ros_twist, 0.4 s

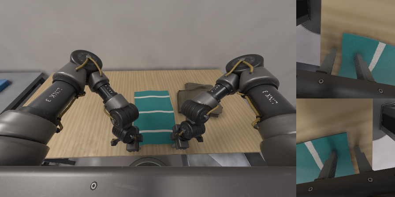R 279 -140 817, -1 20 -98, -100 -3 0, 39. L 270 54 817, 1 -21 -98, 100 4 0, 41. Base. Head 0 52. Camera 125 0 1419, 62 0 -79, 0 -100 0

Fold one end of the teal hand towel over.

right_twist: {linear: {x: 0.000, y: 0.000, z: -0.002}, angular: {x: 0.00, y: 0.00, z: 0.00}}
right_gripper: {position: 0.027}
left_twist: {linear: {x: 0.000, y: 0.000, z: 0.000}, angular: {x: 0.00, y: 0.00, z: 0.00}}
left_gripper: {position: 0.030}
cmd_vel: {linear: {x: 0.000, y: 0.000}, angular: {z: 0.000}}
head: {pan: 0.00, tilt: 0.00}
